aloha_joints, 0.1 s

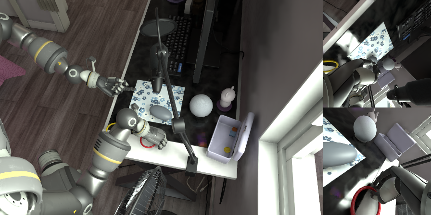R joints 33 -2 -24 102 150 97 -122, 598 -107 12, 0 0 -100, 74 -67 0, 13, tips 13 28 104, 18 55 105, 3 53 105, -10 54 102, -23 56 92. L joints 77 61 -96 118 -54 -19 -60, 602 102 153, 66 -64 39, -26 30 92, 0, tips 28 -66 79, 24 -92 102, 4 -34 54, -8 -32 49, -19 -31 46. Torso joints 192. Camera 382 -459 957, 29 42 -86, 83 -56 0
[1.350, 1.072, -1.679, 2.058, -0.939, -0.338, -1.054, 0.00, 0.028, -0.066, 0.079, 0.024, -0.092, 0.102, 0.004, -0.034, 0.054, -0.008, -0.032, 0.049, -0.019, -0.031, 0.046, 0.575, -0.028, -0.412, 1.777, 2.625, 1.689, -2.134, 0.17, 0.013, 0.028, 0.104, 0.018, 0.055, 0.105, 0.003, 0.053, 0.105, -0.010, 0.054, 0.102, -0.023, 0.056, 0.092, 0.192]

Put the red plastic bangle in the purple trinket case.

[1.350, 1.071, -1.679, 2.057, -0.939, -0.338, -1.053, 0.00, 0.028, -0.065, 0.080, 0.024, -0.091, 0.103, 0.004, -0.034, 0.054, -0.008, -0.032, 0.050, -0.018, -0.031, 0.046, 0.575, -0.026, -0.411, 1.769, 2.626, 1.681, -2.131, 0.19, 0.013, 0.025, 0.104, 0.018, 0.054, 0.105, 0.003, 0.054, 0.105, -0.010, 0.054, 0.102, -0.023, 0.056, 0.092, 0.192]
